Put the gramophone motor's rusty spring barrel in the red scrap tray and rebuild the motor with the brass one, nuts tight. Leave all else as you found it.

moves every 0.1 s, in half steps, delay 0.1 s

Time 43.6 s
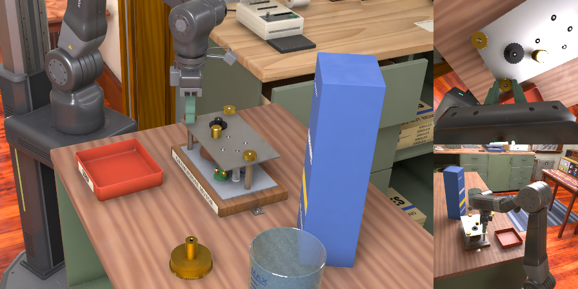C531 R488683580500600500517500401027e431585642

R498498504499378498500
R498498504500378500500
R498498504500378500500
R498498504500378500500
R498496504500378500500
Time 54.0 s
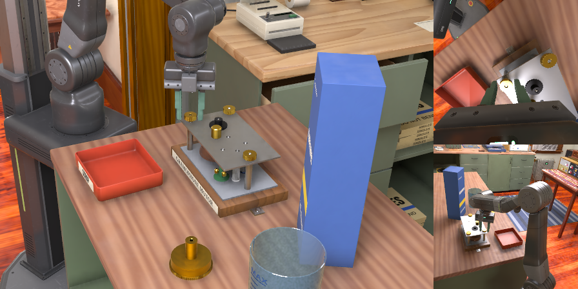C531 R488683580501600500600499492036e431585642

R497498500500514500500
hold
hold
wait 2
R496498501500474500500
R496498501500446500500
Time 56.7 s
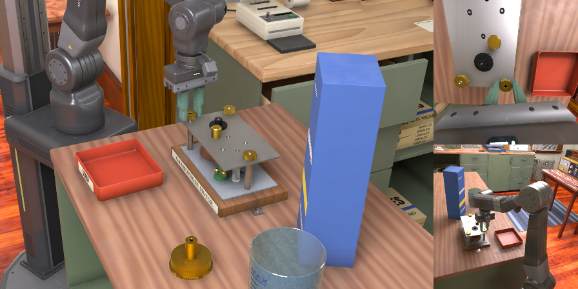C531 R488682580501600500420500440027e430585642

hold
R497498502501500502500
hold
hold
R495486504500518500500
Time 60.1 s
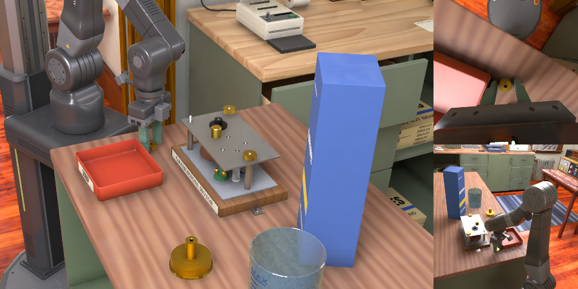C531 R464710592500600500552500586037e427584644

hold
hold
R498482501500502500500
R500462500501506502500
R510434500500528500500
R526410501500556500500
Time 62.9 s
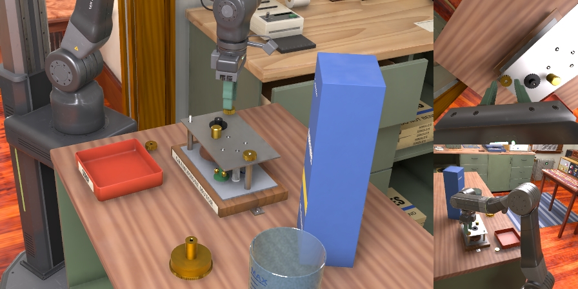C531 R510679591500600500477500403037e441588643

R497524500
R498522501
R498512501
hold
hold
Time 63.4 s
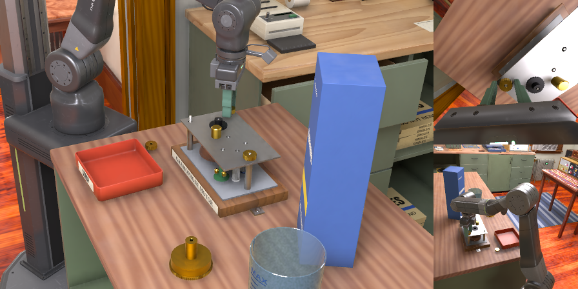C531 R510684591500600500477500403037e442589643

R498498501500500500463
hold
hold
hold
hold
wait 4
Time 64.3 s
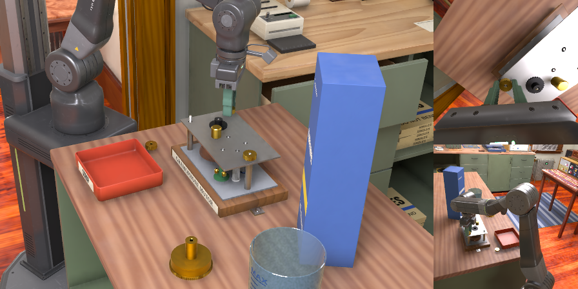C531 R510684591500600500477500403027e442589643

hold
R497500502500476500500
R497500502500446500500
R498500501500414500500
R498498501500392500500
R497498502502380499500
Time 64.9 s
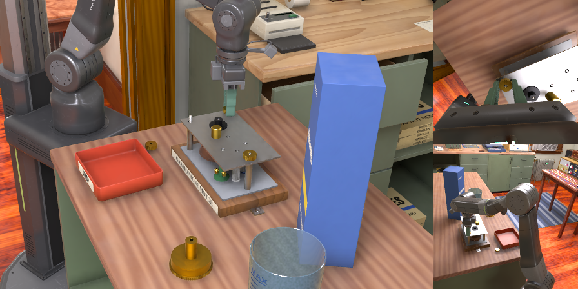C531 R510684591500600500523500403027e442589643

R497498502502378499500
R497498502500378500500
R497498502500378500500
R497498502502378499500
R497498502500378500500
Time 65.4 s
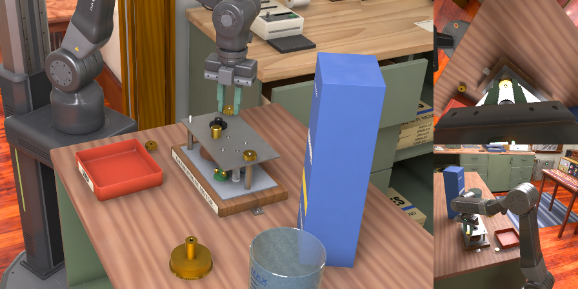C531 R510684591500600500598500479027e442588643

R497498502500378500500
R497498502500378500500
R497498502500378500500
R497498502500378500500
R497498502500378500500
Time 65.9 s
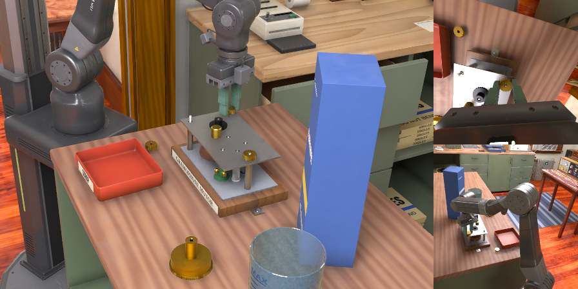C531 R510684591500600500562500579027e442588643

R497498502500378500500
R497498502500378500500
R497498502500378500500
R497498502500378500500
R497498502500378500500
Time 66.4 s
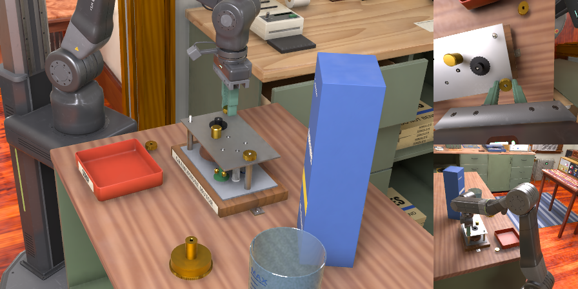C531 R510684591500600500456500590027e442588643

R497498502500378500500
R497498502500378500500
R497498502500378500500
R497498502500378500500
R497498502500378500500
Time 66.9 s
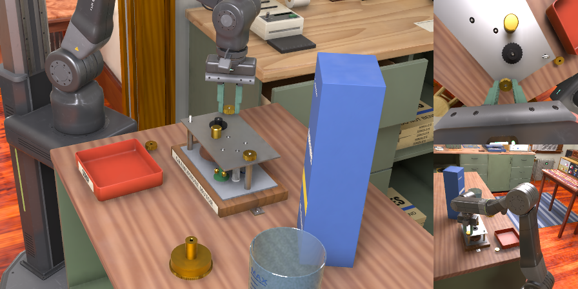C531 R510684591500600500400500499027e442588643

R497498502500382500510
R497498502500404500500
R497498502500434500500
R498498501500486500500
R498498501500538500500
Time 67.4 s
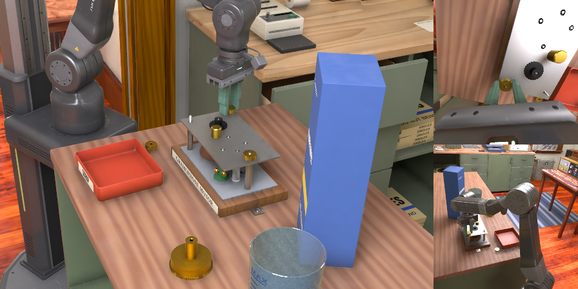C531 R510683591500600500431500428037e442588643

R498500501500582500500
R498500501500610500500
R497498500500620500500
R497498500500622500500
R498498501500622500500
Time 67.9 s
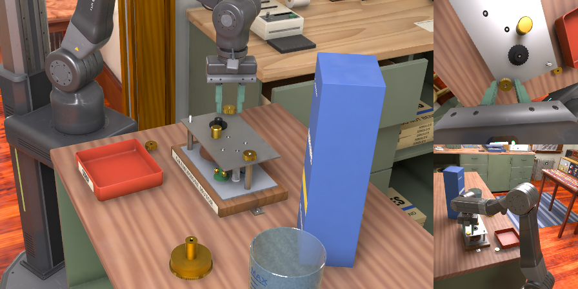C531 R510684591500600500400500502037e442589643

R498500501500622500500
R498500501500622500500
R498498501500624500500
R498498501500624500500
R497498502500622500500
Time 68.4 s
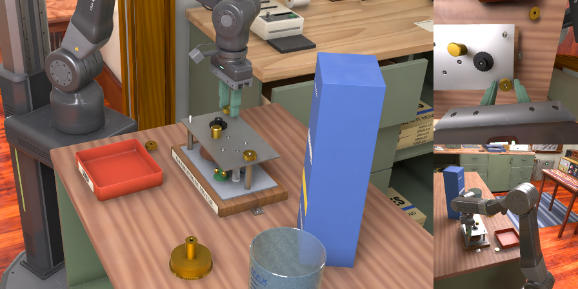C531 R510684591500600500460500591037e442589643

R497500502500622500500
R498500501500622500500
R497500500500622500500
R497498500500622500500
R498498501500622500500
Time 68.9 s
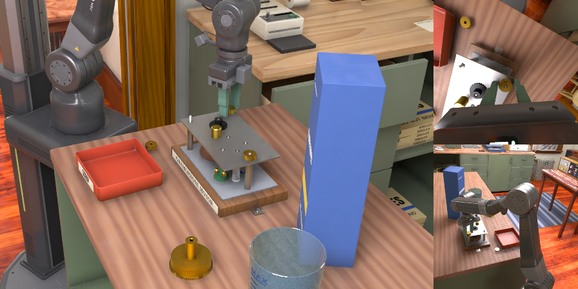C531 R510684591500600500573500568037e442588643

R498498501500622500500
R498500501502622499500
R498498501502622499500
R498498501500622500500
R498498501500618500463
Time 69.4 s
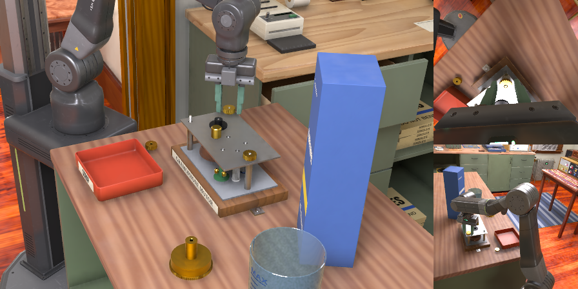C531 R510684591500600500597500475037e442589643

R498500501500598500500
R496500501500572500500
R497498500500538500500
R498498501
hold
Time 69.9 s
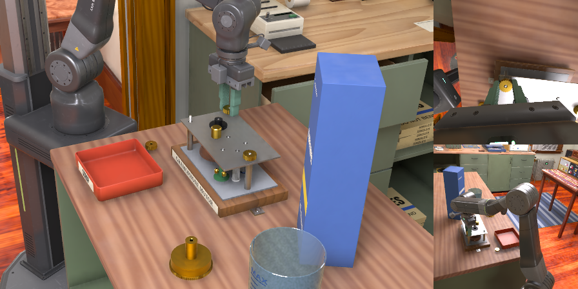C531 R510684591500600500561500421027e442589642

R497498502500500500500
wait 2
R497498502500476500500
R497498502500446500500
R497498502500414500500
R497498502500390500500
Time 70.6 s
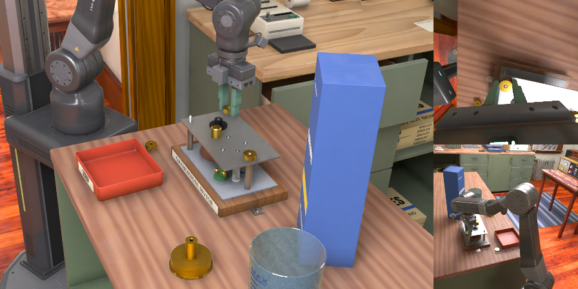C531 R510684591500600500574500433027e442589643

R498498501500378500500
R498498501500376500500
R498498501500376500500
R498498501500378500500
R498498501500378500500
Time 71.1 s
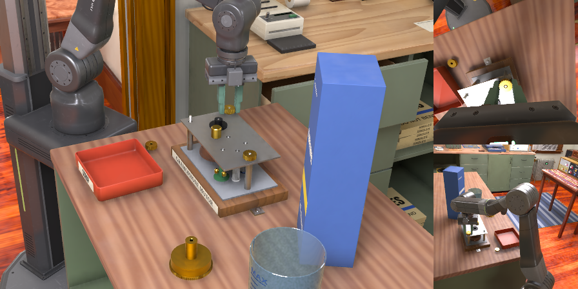C531 R510684591500600500594500533027e442589643

R498498501500378500500
R498498501500378500500
R497498502500378500500
R497498502500378500500
R497498502500378500500
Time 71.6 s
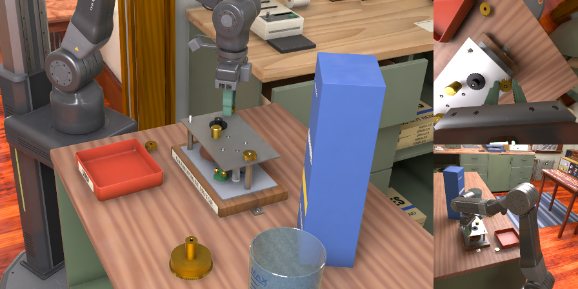C531 R510684591500600500512500599027e442589643

R497496502500378500500
R497496502500376500500
R497496502500376500500
R497496502500378500500
R497496502500378500500
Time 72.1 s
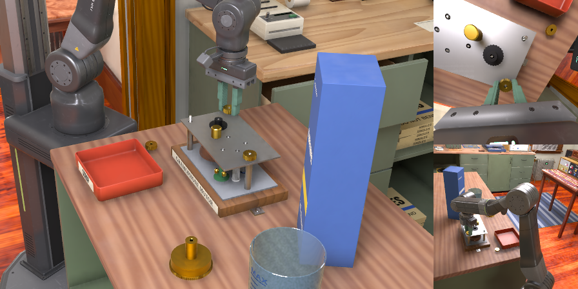C531 R510684591500600500415500553027e442588643

R497496502500378500500
R497496502500378500500
R497496502500382500510
R497496502500402500500
R497496502500434500500
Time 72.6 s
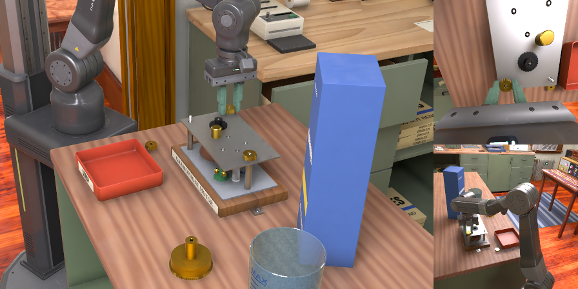C531 R510684591500600500415500448027e442588643

R497498502500486500500
R498498501500538500500
R500500500500582500500
R500500500500608500500
R497498500500620500500
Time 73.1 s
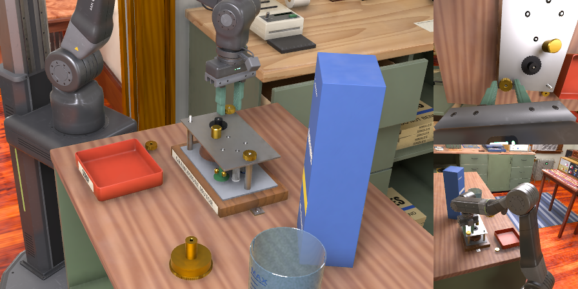C531 R510684591500600500413500450037e442588643

R496498501500622500500
R498498501500622500500
R498498501500622500500
R498498501500622500500
R498498501500624500500
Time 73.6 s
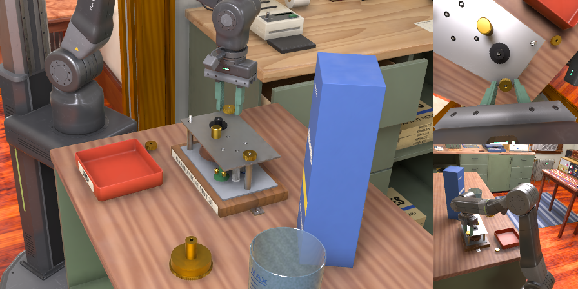C531 R510684591500600500417500555037e442589643

R498498501500624500500
R498500501500622500500
R498500501500622500500
R497498502500622500500
R496498501500622500500
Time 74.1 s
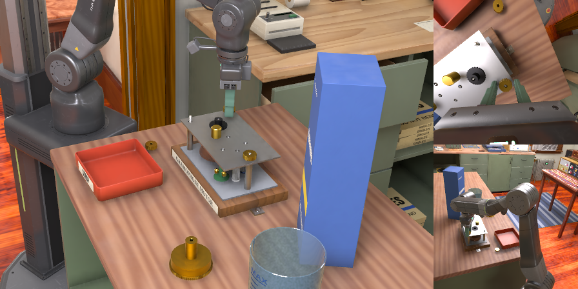C531 R510684591500600500514500599037e442589643

R497498500500622500500
R498500501500622500500
R498498501500622500500
R498498501500622500500
R498498501500622500500
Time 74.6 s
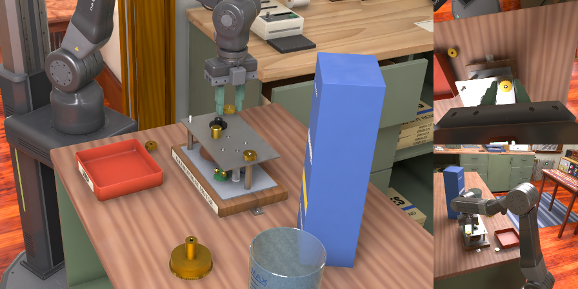C531 R510684591500600500595500530037e442589643

R498500501500622500500
R498498501499618498463
R498498501499598498500
R497498502500572500500
R497500500500538500500
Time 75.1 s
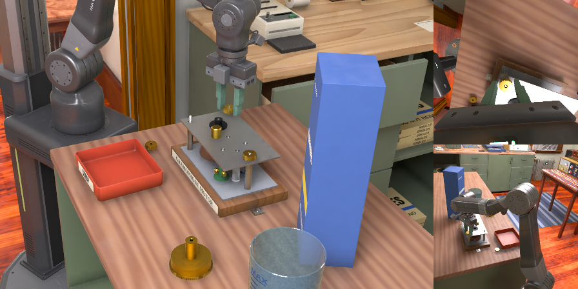C531 R510683591500600500573500432037e442588643

hold
R496500501500502500500
hold
hold
hold
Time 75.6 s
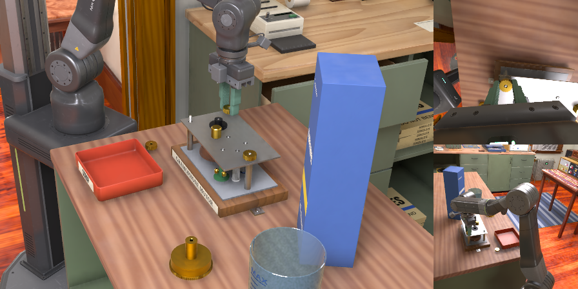C531 R510683591500600500561500420027e442588643

R497500502500474500500
R497500502500446500500
R496500501500414500500
R496500501500390500500
R496498501500380500500
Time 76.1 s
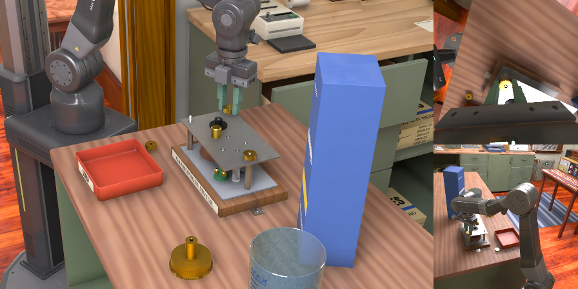C531 R510683591500600500590500456027e442588643

R497498500500378500500
R497498500500378500500
R498498501500378500500
R498498501500378500500
R498498501500378500500
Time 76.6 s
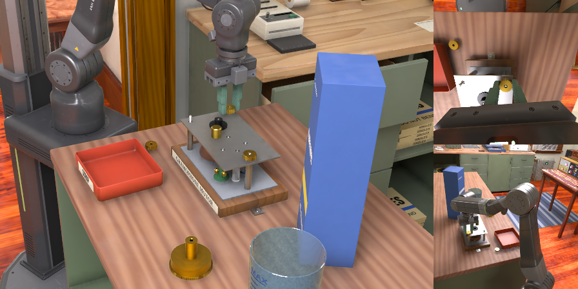C531 R510683591500600500579500562027e442588643

R498498501500378500500
R498498501500378500500
R498498501500376500500
R498498501500376500500
R498498501500378500500
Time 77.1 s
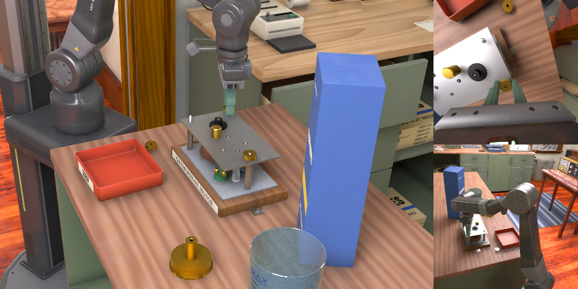C531 R510683591500600500478500598027e442589643

R498498501500378500500
R498498501500378500500
R498498501500378500500
R497498502500378500500
R497498502502378499500
